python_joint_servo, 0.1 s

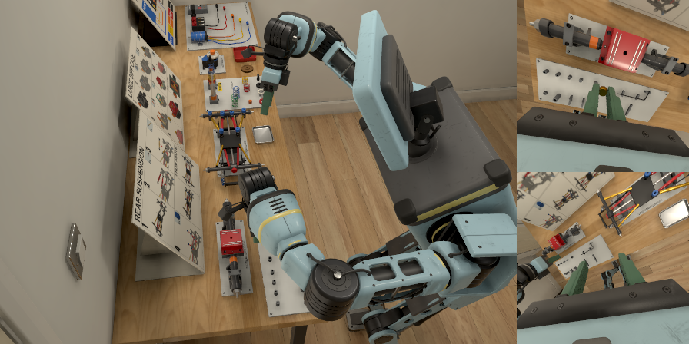R joints 144 62 -74 110 -68 102 -107, 452 -283 305, 19 21 -96, -28 -92 -26, 56. L joints 128 15 -90 89 -83 92 76, 517 25 115, 0 0 -100, 5 -100 0, 15. Torso joints 344. Base. Camera 603 755 1147, -8 -68 -73, -99 12 0
right.servo_j([2.510, 1.075, -1.297, 1.916, -1.188, 1.779, -1.864])
right.gripper.move(0.056)
left.servo_j([2.240, 0.267, -1.570, 1.546, -1.451, 1.604, 1.333])
left.gripper.move(0.015)
torso.move(0.344)
base.move(0.000, 0.000, 0.000)

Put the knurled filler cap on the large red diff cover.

right.servo_j([2.519, 1.072, -1.292, 1.909, -1.183, 1.787, -1.864])
left.servo_j([2.273, 0.218, -1.598, 1.430, -1.431, 1.602, 1.597])
left.gripper.move(0.000)
torso.move(0.340)
